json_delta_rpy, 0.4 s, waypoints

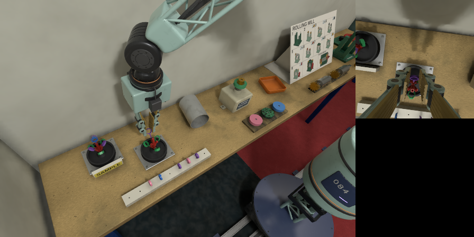R 692 -554 117, 2 -7 -100, -100 0 -2, 22. Camera 865 -146 718, -38 -50 -78, -84 54 5

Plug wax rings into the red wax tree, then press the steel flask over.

{"arm": {"position": {"x": 0.5, "y": 8.0, "z": -8.1}}}
